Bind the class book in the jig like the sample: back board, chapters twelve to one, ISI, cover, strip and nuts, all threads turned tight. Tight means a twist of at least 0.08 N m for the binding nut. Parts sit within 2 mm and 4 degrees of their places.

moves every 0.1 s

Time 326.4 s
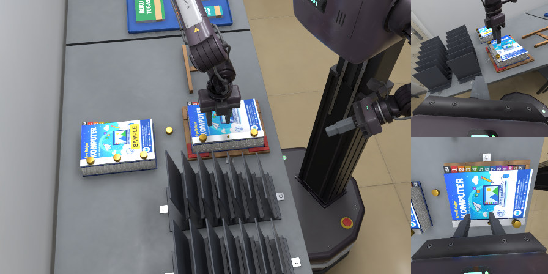C555 R504791469500600500598500519042e475692528 L577768443414551492512535593000e671693397

R449504511499493500500
R449507511500493500500
R450511511500493500500
R451515511500494501500
R458523509500495501500
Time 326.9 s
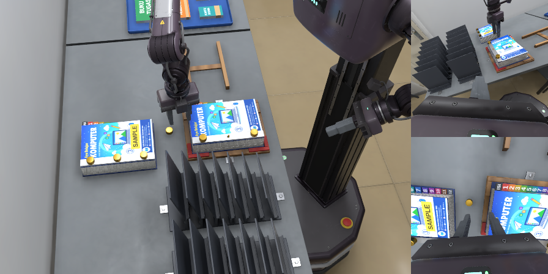C555 R476797475500600500595500530042e474689538 L577768443414551492512535593000e671693397

R468530508500495500500
R483528505
R495520501
R501510500
hold
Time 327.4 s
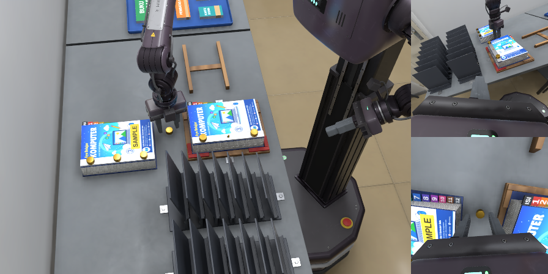C555 R469809477501600500594499534042e476693535 L577768443414551492512535593000e671693397

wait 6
R501499501
hold
hold
hold
hold
hold
R502504501
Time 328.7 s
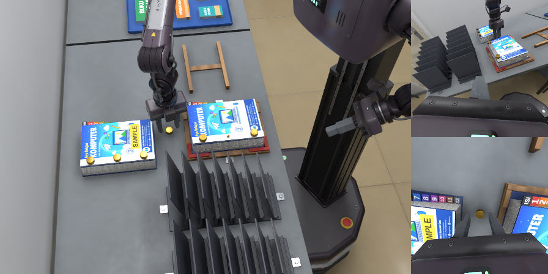C555 R469808477500600500594500534042e476693535 L577768443414551492512535593000e671693397

R502509501
R501511501
R501509501
R501505501
hold
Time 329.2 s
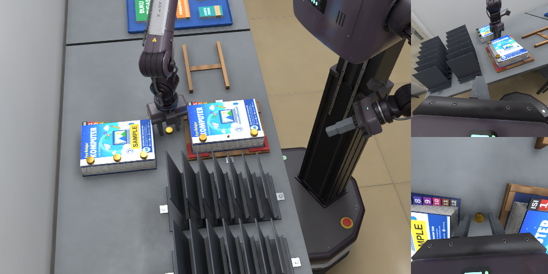C555 R470813477501600500594499534042e476696534 L577768443414551492512535593000e671693397

hold
R501499500500500500460
R501500501500500500460
R500500500500500500460
R500499501500500500461
hold
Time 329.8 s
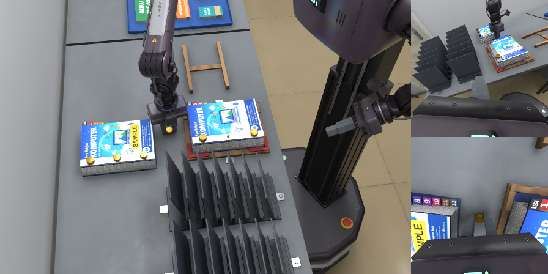C555 R470813477501600500594499534021e476696534 L577768443414551492512535593000e671693397

hold
R501498500
R501493500
R501487500
R501484501
R500484501
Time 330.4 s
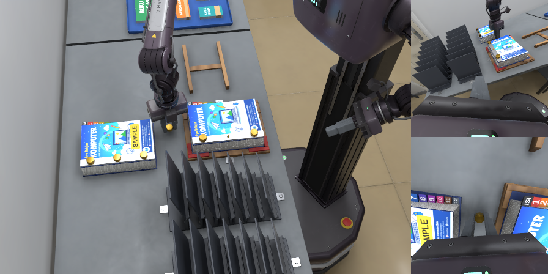C555 R470809477501600500594499534020e476694536 L577768443414551492512535593000e671693397

R500490501
hold
hold
R500499500
R501498500
R504493499500498501500
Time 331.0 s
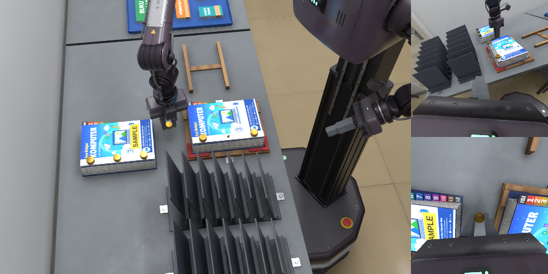C555 R470806477501600500594499534020e475693536 L577768443414551492512535593000e671693397

R509486498500495501500e497491500
R517476495500491500500
R525470492500487499500
R530475490500484500500
R532483489500482500500
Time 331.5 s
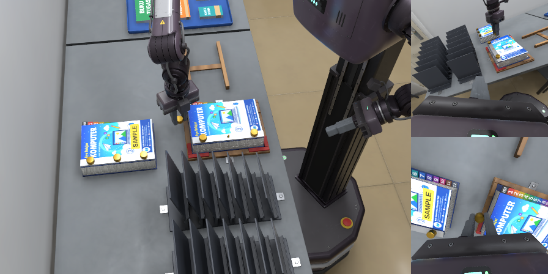C555 R480794473500600500586500552020e474687537 L577768444414551492512535593000e671693397

R532488489500482500500
R532490489500483500500
R532491489500482500500
R532491489500482500500e499497478
R532491489500483500500
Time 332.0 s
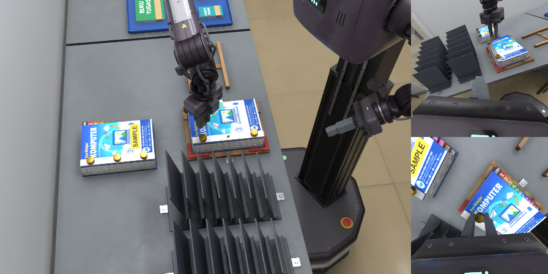C555 R498789466500600500563500578020e473687528 L577768443414551492512535593000e671693397

R532491490500483500500
R532491490500483499500
R529492491500484500500
R520497494500489500500
R512502497500494500500
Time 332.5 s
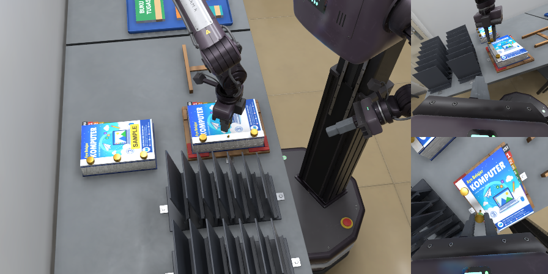C555 R513785461500600500538500593020e474687516 L578768443414551492512535593000e671693397

R505502499500497500500
hold
R500500501
hold
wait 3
R500500502
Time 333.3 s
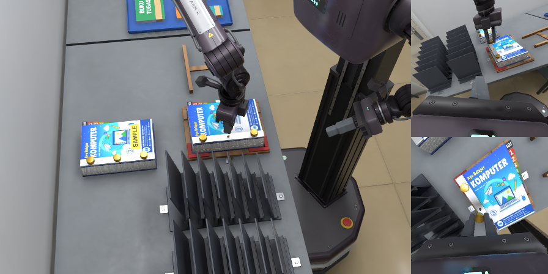C555 R514786460500600500535500594020e474688515 L578768443414551492512535593000e671693397

hold
hold
hold
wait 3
R501507502
R501515503
